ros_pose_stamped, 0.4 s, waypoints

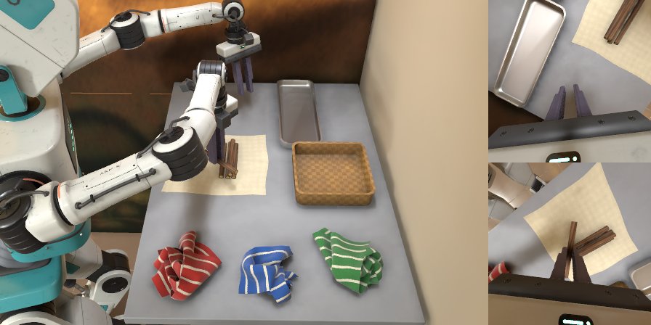R 484 21 72, 0 -1 -100, 88 47 -1, 14. L 657 280 81, 10 -15 -98, -96 -27 -5, 21. Base. Camera 249 -898 938, 24 69 -68, 95 -32 0
right_pose: {position: {x: 0.4844, y: 0.0210, z: 0.0719}, orientation: {x: 0.514, y: 0.858, z: -0.004, w: 0.001}}
right_gripper: {position: 0.0144}
left_pose: {position: {x: 0.6567, y: 0.2801, z: 0.0810}, orientation: {x: 0.792, y: -0.604, z: 0.083, w: 0.029}}
left_gripper: {position: 0.0213}
base: {forward: 0.0000, left: 0.0000, turn_left: 0.000}

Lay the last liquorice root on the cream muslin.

right_pose: {position: {x: 0.5076, y: 0.0478, z: 0.0714}, orientation: {x: 0.636, y: 0.772, z: -0.002, w: 0.003}}
right_gripper: {position: 0.0107}
left_pose: {position: {x: 0.6568, y: 0.2803, z: 0.0809}, orientation: {x: 0.792, y: -0.604, z: 0.083, w: 0.029}}
